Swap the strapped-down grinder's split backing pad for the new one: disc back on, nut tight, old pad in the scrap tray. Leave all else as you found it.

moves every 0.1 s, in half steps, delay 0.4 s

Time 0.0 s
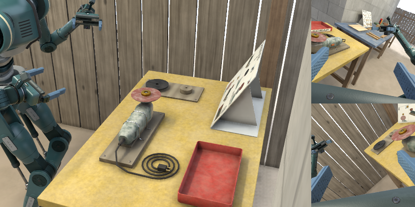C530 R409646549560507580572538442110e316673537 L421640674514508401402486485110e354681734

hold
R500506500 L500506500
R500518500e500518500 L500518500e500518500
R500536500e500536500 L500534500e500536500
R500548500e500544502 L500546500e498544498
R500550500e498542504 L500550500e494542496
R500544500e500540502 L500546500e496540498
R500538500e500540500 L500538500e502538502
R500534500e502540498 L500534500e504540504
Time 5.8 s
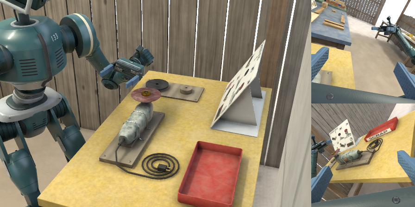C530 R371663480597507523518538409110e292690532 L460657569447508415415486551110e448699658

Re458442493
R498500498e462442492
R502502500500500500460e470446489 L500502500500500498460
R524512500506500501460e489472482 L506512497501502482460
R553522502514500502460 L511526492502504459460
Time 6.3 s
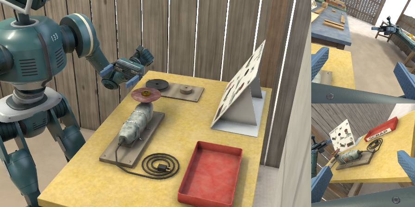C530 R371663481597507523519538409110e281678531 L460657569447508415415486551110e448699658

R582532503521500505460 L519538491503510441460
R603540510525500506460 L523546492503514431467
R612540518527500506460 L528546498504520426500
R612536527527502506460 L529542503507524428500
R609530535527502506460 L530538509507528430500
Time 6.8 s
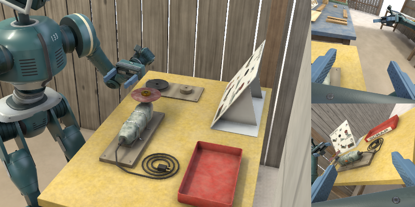C530 R379666481597506524519545413088e276668526 L462661568448519417416503553082e450698658

R608526541527500506460 L531534513507532432500
R607522550527500506464 L533530519510538436500
R607516558528500508500 L536526523510542438500
R602510567528500508500 L537520526512546439500e554434518
R597506573527498506500 L537514528515548443500e557414527
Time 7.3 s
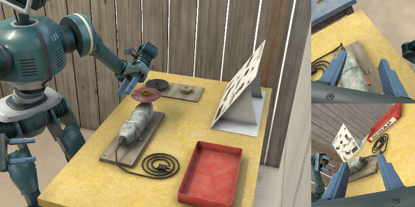C530 R409676487597505525516566427043e286668506 L469673569456556430449548571054e464690658

R592500580527498506500 L538508534518552446500e552410524
R587494585527500506500 L538502536519556452500e545412513
R579488588527498506500 L537494539521556456500e538416508
R574484591525498506500 L537490541522558460500e531418505
R568482596526498508500 L542482548526558461500e528422497
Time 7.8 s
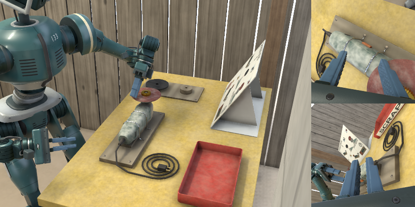C530 R437680504596503527512584447011e306675492 L479678576472585455514550585054e478674662

R564478607526498508500 L543474550529560465500e525434492
R556474606528498508500 L532476537526552473500e518456487
R548468608528498508500 L523478527521540482500e513468490
R540464607526498508500 L513488516513522492500e507480495
R532462608525498506500 L505496507506508497500
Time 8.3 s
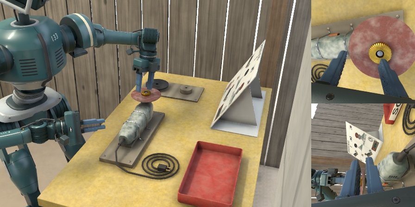C530 R457676529596502529507595470011e335670479 L490676587491599485571517569054e488651664

R521466592521498505500 L500500500
R513474565517498503500
R506484536
R502494512502500502500
hold
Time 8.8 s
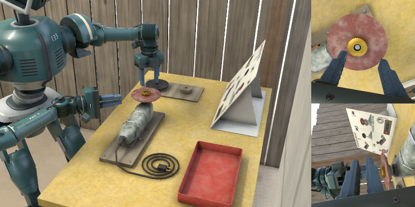C530 R468667558595500531502600494011e364671483 L494672592500600500587500550054e491644662

hold
L492518499500514500500
L486534498500526500500
L488542498500528500500
L489540498500522500500
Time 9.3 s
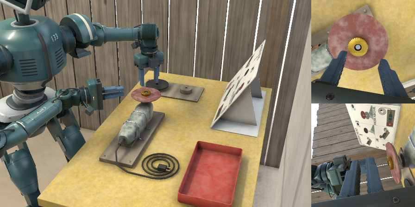C530 R469665564595500531500600500011e372672488 L494672592500600500587500550054e491644662

L494532499500512500500
L498522498500504500460
L500512500500500500460
L500504500500500500460
L500500500500500500460
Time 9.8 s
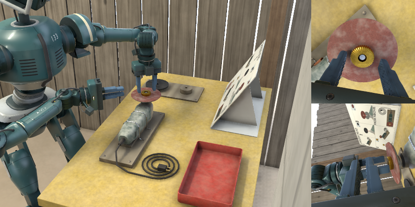C530 R469664564595500531500600500011e372672488 L491681591500600500595500532054e490645663

L500500500500492500500
L502500500500450500500
L502500500500408500500
L500500500500388500500
L500500500500384500500
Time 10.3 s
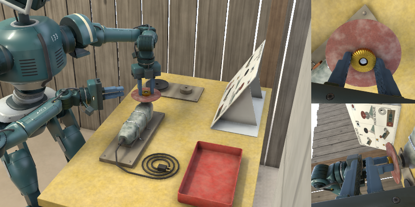C530 R469664564595500531500600500011e372672488 L491683591500600500595500531039e489646664

L500500500500384500500
L500500500500384500500
L500500498500384502500
L500500498500382502500
L500500498500382500500
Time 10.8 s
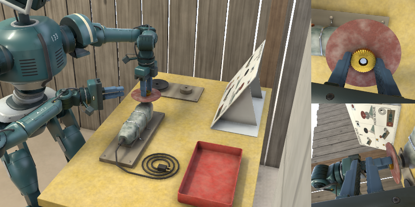C530 R470665564595500531500600500011e372672488 L491683591500600500535500594039e489646664

L500500498500384500500
L499500496500384502500
L499500496500382502500
L501500496500382502500
L501500496500384500500
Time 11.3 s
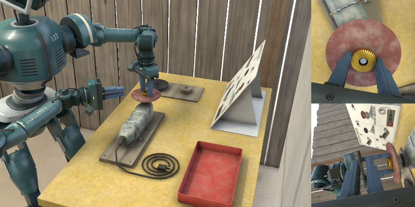C530 R469664564595500531500600500011e372672488 L491683592500600500433500574039e489646664

L501500496498384500500
L501500496498384500500
L503500495500382500500
L503500495500382500500
L503500495500384500500e501496504
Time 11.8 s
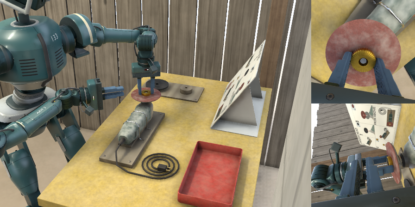C530 R469664564595500531500600500011e372672488 L491683592500600501403500475039e489647664

L504500497500384498500
L504500497500384498500
L504500497500384500500
L504500497500382500500
L504500499500390500500
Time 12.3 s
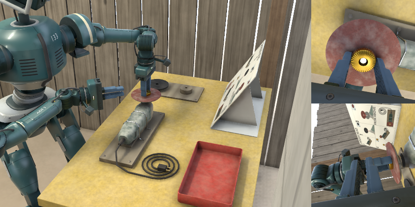C530 R469664564595500531500600500011e372672488 L490683592499600500479500402039e489647664

L504500499500432500500
hold
R502500500 L504500499502496500500
hold
hold
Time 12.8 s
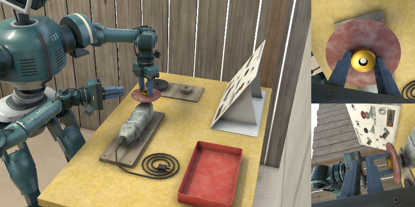C530 R469664564595500531500600500011e372672488 L491683591500600500572500431039e489647664

L504500499500522500510
L504500499500548500500
L504500499500580500500
L500500500500602500500
L498500500500612498500
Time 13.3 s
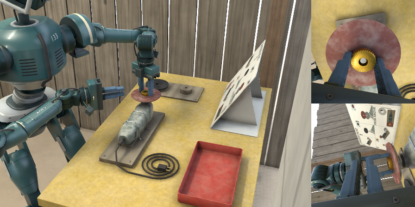C530 R470664564595500531500600500011e372672488 L491683591500600500574500433039e489647664

L500500500500612498500
L500500500500612500500
L500500500500612500500
L500500500500612500500
L500500500500612500500
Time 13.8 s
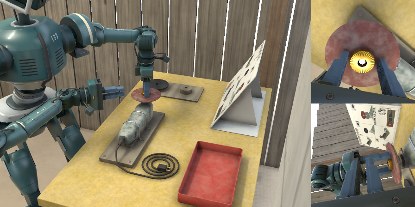C530 R470664564595500531500600500011e372672488 L491683591500600500499500400049e489647664

L500500500498612500500
L500500500498614500500
L500500500500614498500
L500500500500612498500
L500500500500612500500
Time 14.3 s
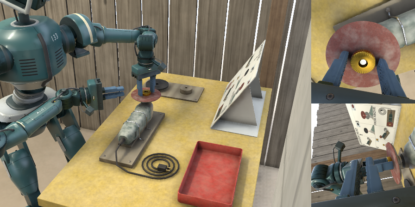C530 R470664564595500531500600500011e372672488 L491683591500600500413500451049e489647663

L500500500500612500500
L500500500500612500500
L500500500500614500500
L500500500500612500500
L500500500500612500500
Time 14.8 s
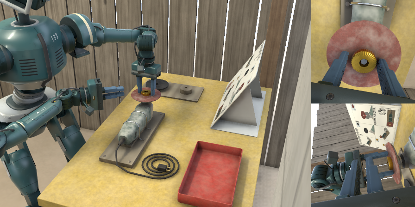C530 R470664564595500531500600500011e372672488 L491683591500600500415500552049e489647664

L500500500500614500500
L500500500500614500500
L500500500500612500500
L500500500498612500500
L500500500498612500500
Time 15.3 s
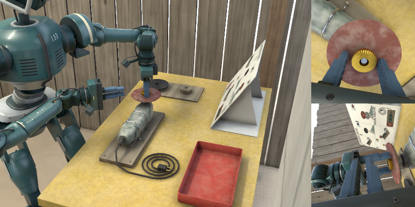C530 R470664564595500531500600500011e372672488 L491683591500600500503500600049e489646664

L500500500500606498460
L500500500500566498460
L500500500500524500460
L500500502500504500460
L500500502500492500500
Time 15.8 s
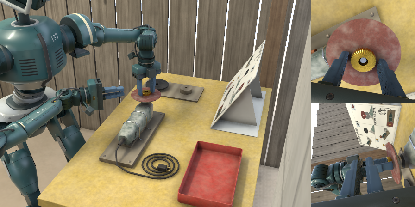C530 R470664564595500531500600500011e372672488 L491683591500600500588501547049e489646664

L500500502502450500500
L500500502502406500500e502494498
L500500502500386500500
L500500500500384500500
L498500500500384502500
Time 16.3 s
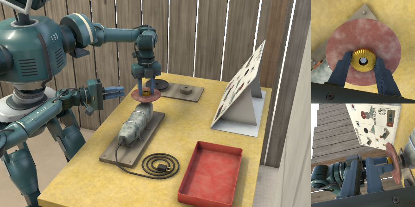C530 R470664564595500531500600500011e372672488 L491683591500600500594500535039e489646664

L498500500500384502500
L498500498500384502500
L498500498500384502500
L498500498500384502500
L497500496500384502500
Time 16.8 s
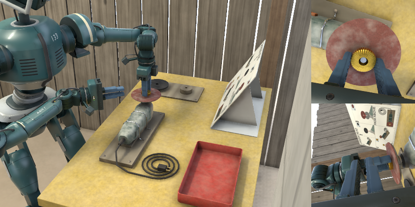C530 R470665564595500531500600500011e372672488 L491683592500600500516500599039e489646664

L499500496500384500500
L499500496500384500500
L499500494498384502500
L501500494498384500500
L501500494498382500500
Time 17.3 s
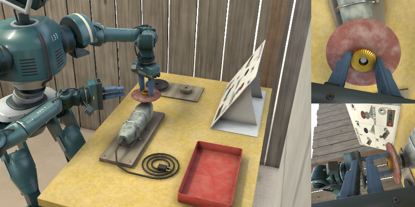C530 R470664564595500531500600500011e372672488 L491683592500600500420500559039e489646664

L503500493498382500500
L503500493498384500500
L503500495498382500500
L505500495498382500500
L505500495500382500500
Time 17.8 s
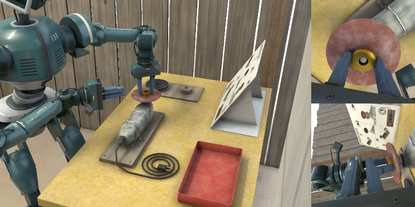C530 R470664564595500531500600500011e372672488 L491683592500600501410500456039e489646664

L506500497500382498500
L506500497500382498500
L506500499500384498500
L506500499500392498500
L506500499500430500500
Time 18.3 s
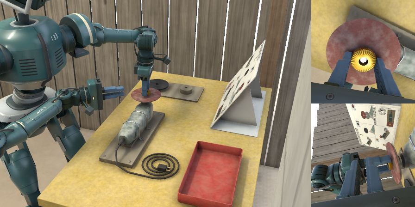C530 R470664564595500531500600500011e372672488 L490682592499600500497500400039e489647663

hold
hold
hold
L504500501502522498510
L504500501502548498500
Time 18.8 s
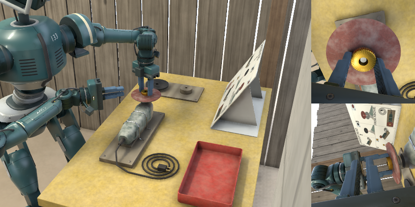C530 R470664564595500531500600500011e372672488 L490682591499600500573500432039e489648663

L502500500500578500500
L500500500500600500500
L500500500500608500500
L500500500500612500500
L500500500498612500500e500488502
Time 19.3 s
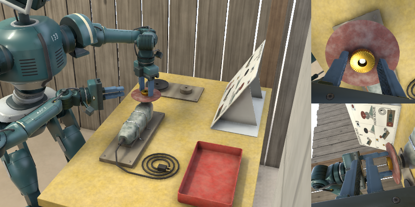C530 R470665564595500531500600500011e372672488 L491682591500600500555500416049e489648663

L500500500498610498500
L500498500498610498500
L500500500500612500500
L500500500500612500500
L500500500500610498500
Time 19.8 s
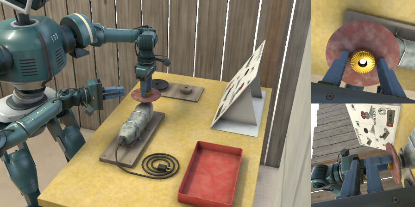C530 R470665564595500531500600500011e372672488 L491682591500600500457500410049e489647664

L500500500500612498500
L500500500500612500500
L500500500500612500500
L500500500500612500500
L500500500500612500500
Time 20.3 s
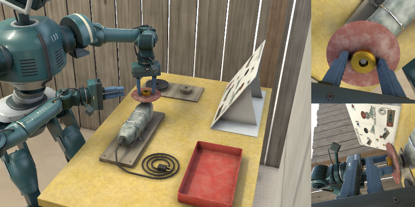C530 R470664564595500531500600500011e372672488 L491682591500600500400500492049e489646664

L500500498498612500500
L500500500498610500500
L500500500500612498500
L500500500500612498500
L500500500500612500500
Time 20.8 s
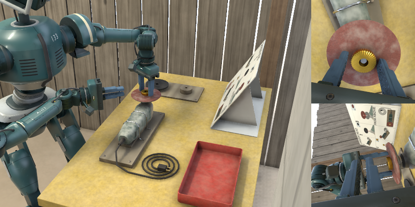C530 R470664564595500531500600500011e372672488 L491682591500600500444500583049e489646664

L500500500500612500500
L500500500500614500500
L500500500500612498500
L500500500500604498460
L500500500500564500460
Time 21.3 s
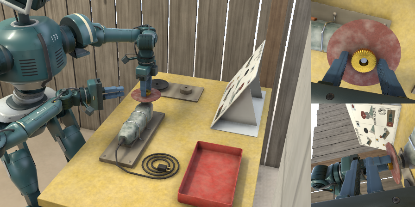C530 R470664564595500531500600500011e372672488 L491682591500600500543500590049e489646664

L500500500500522500460
L502500500500504500490
L502500500500492500490
L502500500500450500490
L502500500500408500500
